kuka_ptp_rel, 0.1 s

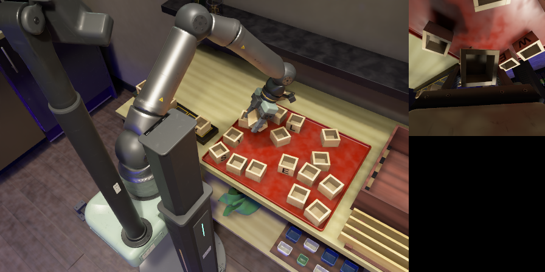R joints 86 45 -34 100 29 73 -7, -90 -413 894, 28 37 -88, -79 61 1, 66. Torso joints 526. Base. Camera -509 296 1795, 44 -47 -76, -78 -62 -7

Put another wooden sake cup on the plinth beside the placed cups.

PTP_REL {A1 -1.76, A2 -1.66, A3 -0.17, A4 3.15, A5 2.23, A6 -1.54, A7 3.25}
GRIP(56.4)
